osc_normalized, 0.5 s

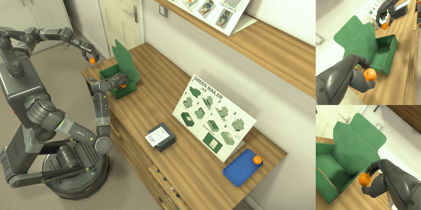R 492 -136 968, 40 12 -91, 85 31 42, 36, tips 15 19 124, 24 72 125, 6 68 125, -10 43 56, -22 42 51. L 435 178 977, 10 -9 -99, -74 66 -14, 37, tips 16 -20 124, 24 -71 125, 7 -72 126, -10 -43 56, -22 -42 51. Base. Camera 113 -1039 1932, 37 51 -78, 81 -58 0

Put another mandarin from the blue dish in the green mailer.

[0.099, 0.348, -0.031, -0.174, 0.310, 0.438, 0.58, 0.009, 0.018, -0.005, 0.000, -0.006, -0.002, 0.000, -0.008, -0.006, 0.000, 0.000, 0.000, 0.000, 0.000, 0.000, 0.289, -0.357, -0.070, 0.091, 0.094, -0.054, 0.55, 0.000, 0.000, 0.000, 0.000, 0.000, 0.000, 0.000, 0.000, 0.000, 0.000, 0.000, 0.000, 0.000, 0.000, 0.000, 0.000, 0.000, 0.000]
